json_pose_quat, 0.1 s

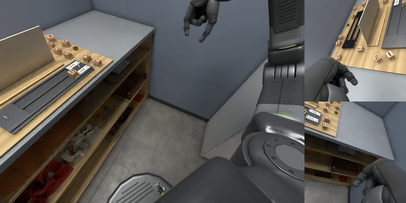R 406 -383 1091, -6 6 -100, 98 21 -5, 25, tips 15 19 125, 15 74 125, 6 43 74, -10 40 66, -22 39 60. L 362 429 1085, -1 1 -100, -98 21 1, 26, tips 15 -19 125, 15 -74 126, 6 -44 74, -10 -40 66, -21 -39 60. Base. Head -31 46. Camera 132 -42 1268, 48 -36 -80, -52 -85 8
{"right": {"position": [0.406, -0.383, 1.091], "rotation": [0.041, -0.630, -0.775, -0.002], "gripper": 0.025, "thumb": [0.015, 0.019, 0.125], "index": [0.015, 0.074, 0.125], "middle": [0.006, 0.043, 0.074], "ring": [-0.010, 0.040, 0.066], "little": [-0.022, 0.039, 0.060]}, "left": {"position": [0.362, 0.429, 1.085], "rotation": [0.001, 0.628, -0.778, -0.005], "gripper": 0.026, "thumb": [0.015, -0.019, 0.125], "index": [0.015, -0.074, 0.126], "middle": [0.006, -0.044, 0.074], "ring": [-0.010, -0.040, 0.066], "little": [-0.021, -0.039, 0.060]}, "base": [0.000, 0.000, 0.000], "head": [-0.548, 0.801]}

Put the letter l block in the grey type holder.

{"right": {"rotation": [0.042, -0.630, -0.775, -0.002], "ring": [-0.010, 0.041, 0.065], "little": [-0.021, 0.039, 0.059]}, "left": {"position": [0.385, 0.406, 1.103], "rotation": [0.000, 0.641, -0.767, -0.001], "gripper": 0.025, "thumb": [0.015, -0.018, 0.125]}, "head": [-0.547, 0.801]}
